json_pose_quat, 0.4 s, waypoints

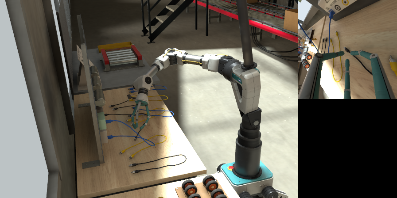R 714 -26 51, 35 67 -66, -30 -59 -75, 24, tips 0 -18 200, 16 9 200, -16 9 200. Base. Camera 963 1562 986, -18 -88 -43, -97 23 -7
{"arm": {"position": [0.714, -0.026, 0.051], "rotation": [0.400, -0.885, 0.215, -0.098], "gripper": 0.024, "thumb": [0.000, -0.018, 0.200], "index": [0.016, 0.009, 0.200], "middle": [-0.016, 0.009, 0.200]}, "base": [0.000, 0.000, 0.000]}

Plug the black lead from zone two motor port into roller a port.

{"arm": {"position": [0.714, -0.027, 0.053], "rotation": [0.396, -0.887, 0.216, -0.096], "index": [0.017, 0.010, 0.199], "middle": [-0.017, 0.010, 0.199]}}
